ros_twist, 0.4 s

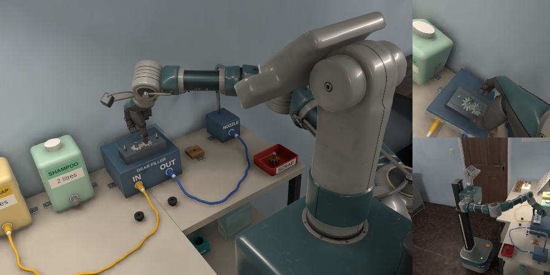R 704 14 962, 0 -1 -100, 100 -1 0, 51, tips 15 14 124, 24 80 125, 7 80 125, -11 42 56, -22 41 51. Base. Camera -149 300 1491, 73 -43 -54, -55 -83 -7

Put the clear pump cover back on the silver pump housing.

twist: {linear: {x: -0.001, y: -0.002, z: -0.002}, angular: {x: 0.00, y: 0.00, z: 0.00}}
gripper: {position: 0.036}
thumb: {thumb_x: 0.000, thumb_y: 0.000, thumb_z: 0.000}
index: {index_x: 0.000, index_y: 0.000, index_z: 0.000}
middle: {middle_x: 0.000, middle_y: 0.000, middle_z: 0.000}
ring: {ring_x: 0.000, ring_y: 0.000, ring_z: 0.000}
little: {little_x: 0.000, little_y: 0.000, little_z: 0.000}
cmd_vel: {linear: {x: 0.000, y: 0.000}, angular: {z: 0.000}}
